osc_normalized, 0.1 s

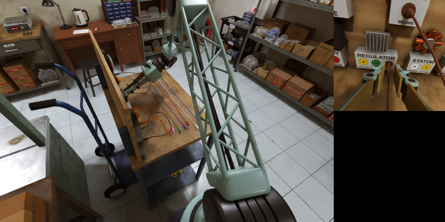R 886 35 932, 6 86 -50, 100 -7 0, 24. Camera 51 173 1585, 61 -31 -73, -46 -89 0

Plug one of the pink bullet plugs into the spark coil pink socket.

[0.001, -0.124, 0.044, 0.000, 0.000, 0.000, 0.73]
